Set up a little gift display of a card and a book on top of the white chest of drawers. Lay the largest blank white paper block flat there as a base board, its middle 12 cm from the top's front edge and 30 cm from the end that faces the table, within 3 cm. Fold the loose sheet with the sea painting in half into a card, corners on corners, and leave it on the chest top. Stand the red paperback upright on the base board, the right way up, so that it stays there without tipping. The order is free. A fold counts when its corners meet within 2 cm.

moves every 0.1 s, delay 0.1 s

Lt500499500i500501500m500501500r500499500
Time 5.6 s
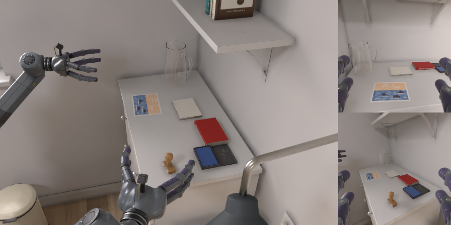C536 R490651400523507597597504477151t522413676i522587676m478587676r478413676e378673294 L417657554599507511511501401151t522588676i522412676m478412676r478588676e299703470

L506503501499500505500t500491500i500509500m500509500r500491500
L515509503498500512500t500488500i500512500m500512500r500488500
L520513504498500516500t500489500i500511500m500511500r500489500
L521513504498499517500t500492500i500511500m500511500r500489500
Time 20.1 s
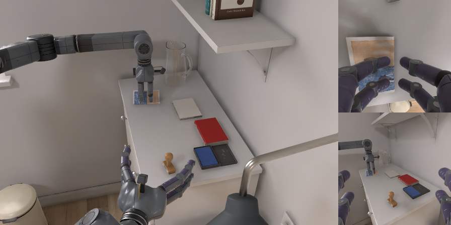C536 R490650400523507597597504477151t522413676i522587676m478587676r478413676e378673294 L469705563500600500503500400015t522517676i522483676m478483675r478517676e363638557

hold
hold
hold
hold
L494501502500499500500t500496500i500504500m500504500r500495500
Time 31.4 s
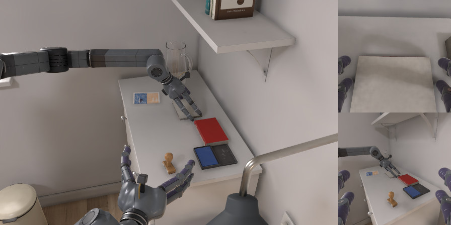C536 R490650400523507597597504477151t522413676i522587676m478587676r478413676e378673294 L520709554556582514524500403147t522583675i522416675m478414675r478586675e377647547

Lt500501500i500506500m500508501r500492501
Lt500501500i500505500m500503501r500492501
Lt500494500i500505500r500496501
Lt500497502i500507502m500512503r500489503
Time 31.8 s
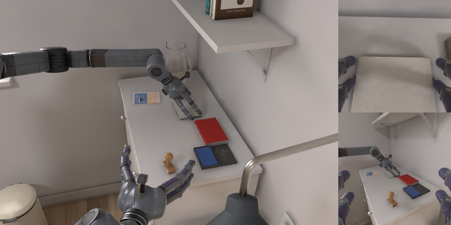C536 R490651400523507597597504477151t522413676i522587676m478587676r478413676e378673294 L520709554556582514524500403138t522581676i522424676m478417675r478582675e377647547

Lt500489504i500520504m500526505r500476505
Lt500482504i500533503m500540505r500461505
L500503501t500479503i500533501m500544504r500457504
hold
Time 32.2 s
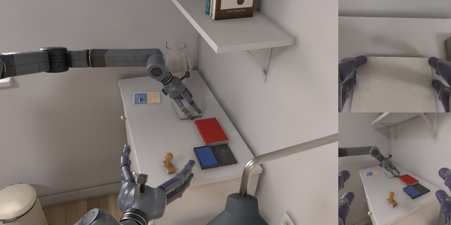C536 R490650400523507597597504477151t522413676i522587676m478587676r478413676e378673294 L520709554556582514524500403098t522565680i522448679m478419676r478580676e377647547

Lt500498500i500504500m500537504r500464504
Lt500518495i500465497m500507500r500494500
Lm500509500r500493500
Lm500510500r500491500
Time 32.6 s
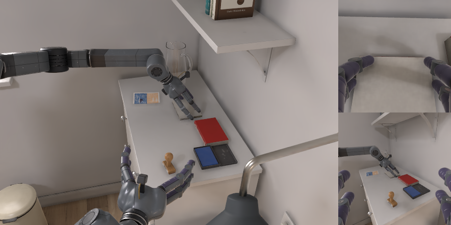C536 R490651399523507597597504477151t522413676i522587676m478587676r478413676e378673294 L520709554556582514524500403103t522567679i522444679m478419675r478581675e377647547

Lm500512502r500489502
Lm500513503r500487503
Lm500514503r500486503
Lm500515503r500484503
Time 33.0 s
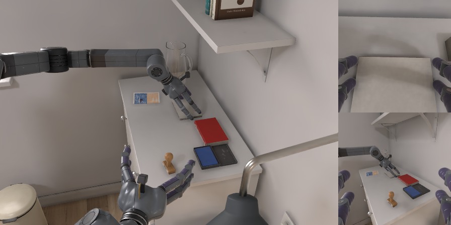C536 R490651400523507597597504477151t522413676i522587676m478587676r478413676e378673294 L520709554556582514524500403130t522575676i522426676m478419674r478582674e377647547

L500498500m500517504r500483504
L500490500m500518504r500481504
L500483500m500519504r500480504
L500480500m500521504r500479504
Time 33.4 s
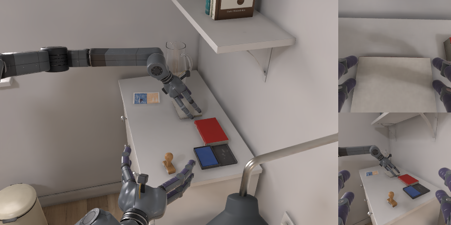C536 R490651400523507597597504477151t522413676i522587676m478587676r478413676e378673294 L520707554556582514524500403130t522575676i522426676m478419674r478581674e377647548

L499485500m500522504r500478504
L499493500m500523504r500477504
Lm500524504r500476504
Lm500526505r500474505
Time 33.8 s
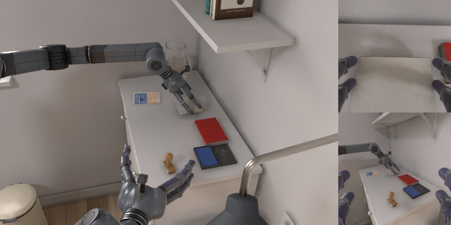C536 R490651400523507597597504477151t522413676i522587676m478587676r478413676e378673294 L520702554556582514524500403130t522575676i522426676m478419674r478581674e377645549

Lm500527505r500473505
Lm500528505r500472505
L499499499m500529504r500471504
L491499486m500530504r500470504
L478500469m500531504r500469504
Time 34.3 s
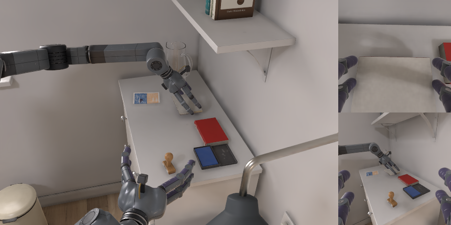C536 R490651400523507597597504477151t522413676i522587676m478587676r478413676e378673294 L520702554556582514524500403130t522575676i522426676m478419675r478581675e377645549

L470500458m500533504r500467504
L468498456m500534504r500466504
L469499456m500535504r500465503
L470501456500499501500m500536504r500464503
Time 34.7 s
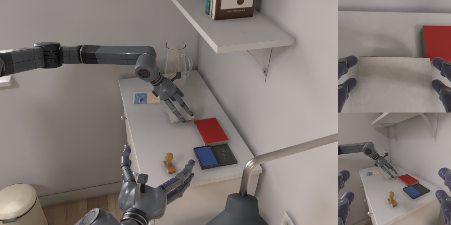C536 R490650400523507597597504477151t522413676i522587676m478587676r478413676e378673294 L508701538556581514524500403130t522575676i522425676m478420675r478581675e368645553

L470500457m500537503r500463503
L470500457m500538503r500462503
L474506464m500539503r500461503
L481515473m500540503r500460503e497501501
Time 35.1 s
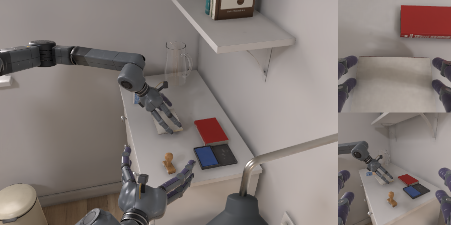C536 R490651400523507597597504477151t522413676i522587676m478587676r478413676e378673294 L495702519556581515525500403130t522575676i522425676m478420675r478580675e362644556

L490518485m500542503r500459502
L497514495r500458502
L499509499m500544502r500457502
Lm500545502r500456502
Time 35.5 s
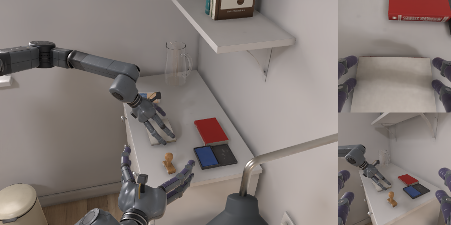C536 R490651400523507597597504477151t522413676i522587676m478587676r478413676e378673294 L490709511556582515525500403130t522575676i522425676m478420675r478580675e362646556

Lm500546502r500455502
Lm500547502r500454502
Lt500503500i500496500m500545503r500456503
Lt500508501i500488500m500537508r500464508
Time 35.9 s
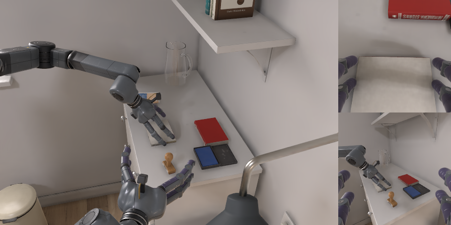C536 R490651400523507597597504477151t522413676i522587676m478587676r478413676e378673294 L490709511556582515525500403130t522575676i522425676m478420675r478580675e362646556

Lt500518497i500480496m500526508r500476508
Lt500516496i500483495m500520507r500481507
Lt500512495m500517504r500484504
L501503501t500507496m500514503r500487503
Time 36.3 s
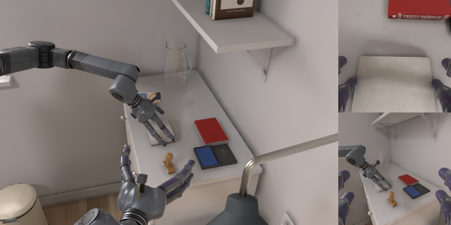C536 R490650400523507597597504477151t522413676i522587676m478587676r478413676e378673294 L489708511556582515525500403151t522593673i522406673m478419678r478581678e362646556

Lt500504498m500511502r500490502
Lm500508502r500493502
Lt500499500m500504501r500496501
Lm500501500r500499500
Lm500498499r500502499
Lm500496498r500504498
Lm500493497r500506497
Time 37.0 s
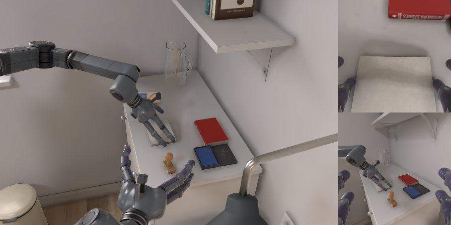C536 R490651400523507597597504477151t522413676i522587676m478587676r478413676e378673294 L489709511556582515525500403151t522596670i522404671m478418676r478583676e362646556

Lm500492497r500508497
Lm500491496r500509496
Lm500492497r500508497
hold
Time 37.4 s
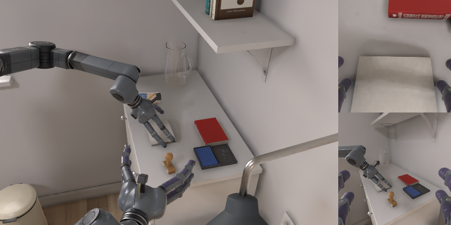C536 R490651400523507597597504477151t522413676i522587676m478587676r478413676e378673294 L489709511556582515525500403151t522596670i522404671m478410673r478591673e362646556

Lm500496499r500503499
L500499500r500502499
L500489500
L501475500
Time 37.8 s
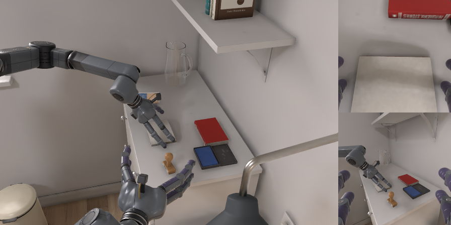C536 R490651400523507597597504477151t522413676i522587676m478587676r478413676e378673294 L489709511556582515525500403151t522596670i522404671m478403671r478596671e362646556

L511471500
L525476499
L538485498
L548494498
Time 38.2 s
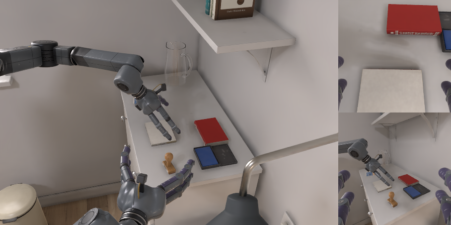C536 R490650400523507597597504477151t522413676i522587676m478587676r478413676e378673294 L497697511556582515525500403151t522596670i522404671m478403671r478597671e366644554

L552499498
L551500498
L551499498500501499500
L551499498
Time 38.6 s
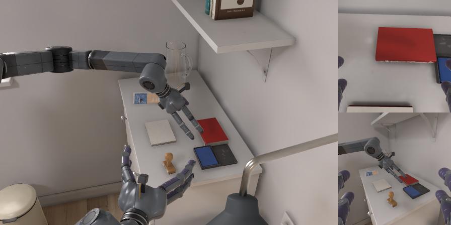C536 R490651400523507597597504476151t522413676i522587676m478587676r478413676e378673294 L520697510555583514525500403151t522596670i522404671m478403671r478597671e384645544

L551498499
L550499499
L536500499
L515500499
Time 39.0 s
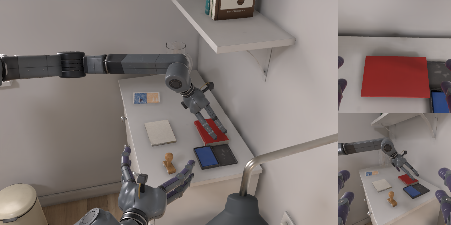C536 R490651400523507597597504476151t522413676i522587676m478587676r478413676e378673294 L542696509555583513524500403151t522596670i522404671m478403671r478597671e401643527

hold
hold
hold
hold
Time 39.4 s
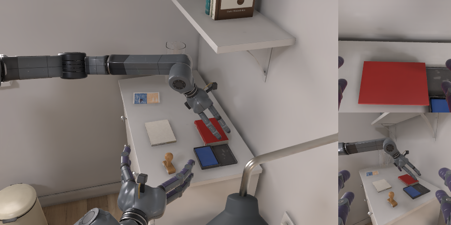C536 R490650400523507597597504477151t522413676i522587676m478587676r478413676e378673294 L543696510556582514524500403151t522596670i522404671m478403671r478597671e403642524

hold
L501500499
hold
L500500500
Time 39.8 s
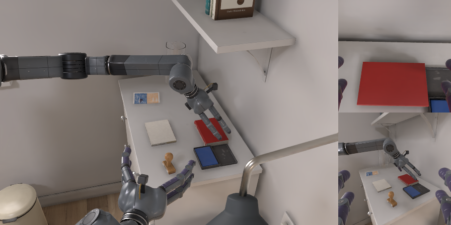C536 R490651399523507597597504477151t522413676i522587676m478587676r478413676e378673294 L544697509556582514524500403151t522596670i522404671m478403671r478597671e403642524

hold
hold
L501514500
L501526500
L501526501
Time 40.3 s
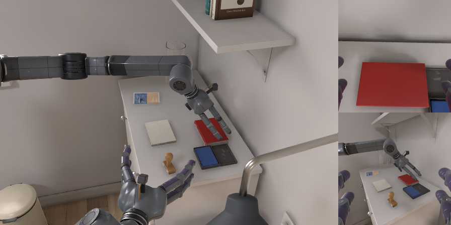C536 R490651400523507597597504477151t522413676i522587676m478587676r478413676e378673294 L544699509556582514524500403151t522596670i522404671m478403671r478597671e403643523

L500516501
L499507500
hold
hold
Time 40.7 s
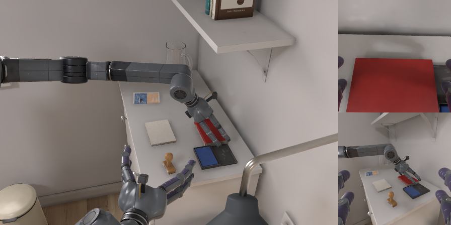C536 R490651400523507597597504477151t522413676i522587676m478587676r478413676e378673294 L544707509556582514524500403151t522596670i522404671m478403671r478597671e403645522

L500500500
Lt500496503i500506503m500507504r500496503
Lt500489506i500513505m500514505r500488506
Lt500489505i500513504m500514504r500488505
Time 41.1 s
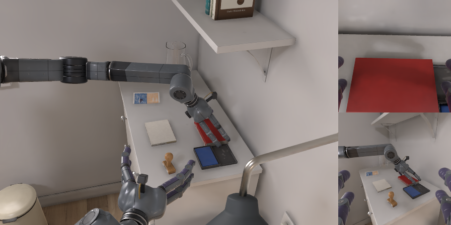C536 R490651400523507597597504477151t522413676i522587676m478587676r478413676e378673294 L544707509556582514524500403151t522595671i522404671m478404672r478596671e403645522

Lt500491503i500510503m500512502r500487503
Lt500495501i500507501m500501501r500496501
Lt500497500r500499501
Lt500496500
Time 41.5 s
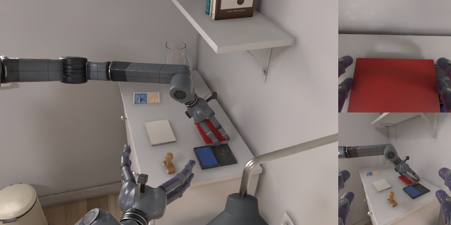C536 R490651400523507597597504477151t522413676i522587676m478587676r478413676e378673294 L544707509556582514524500403146t522583676i522418676m478414675r478586675e403646522

Lt500504499i500503501m500509502r500492502
Lt500497502i500515503m500521504r500479504
Lt500488504i500529504m500535505r500465505
Lt500479505i500536502m500544505r500456505
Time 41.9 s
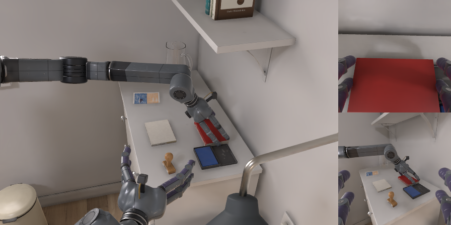C536 R490651400523507597597504477151t522413676i522587676m478587676r478413676e378673294 L544707509556582514524500403139t522583676i522424677m478415675r478586675e403645522

Li500526501m500542505r500458505
Lt500495501i500509501m500538506r500463506
Lt500519495i500466496m500506501r500494501
Lt500515495m500507501r500493501
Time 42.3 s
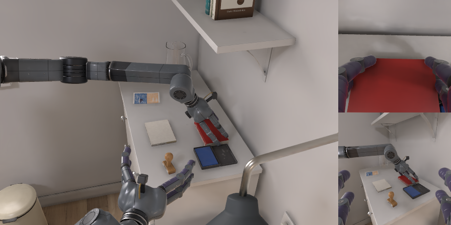C536 R490651400523507597597504477151t522413676i522587676m478587676r478413676e378673294 L544707509556582514524500403086t522563681i522458680m478416675r478584675e403645522

Lm500509501r500491501
L500498500m500511501r500489501
L500491500m500512502r500488502
L500483500m500513503r500486503
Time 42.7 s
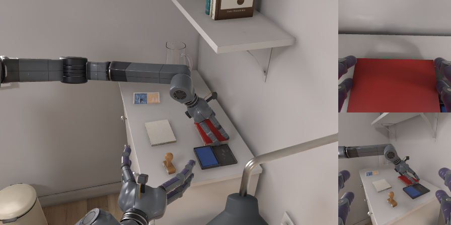C536 R490651400523507597597504477151t522413676i522587676m478587676r478413676e378673294 L544707509556582514524500403136t522578676i522423676m478415674r478585674e403645522

L499479500m500515504r500485504
L499481500m500516504r500484504
L499488500m500517504r500483504
L500496500m500518505r500482505
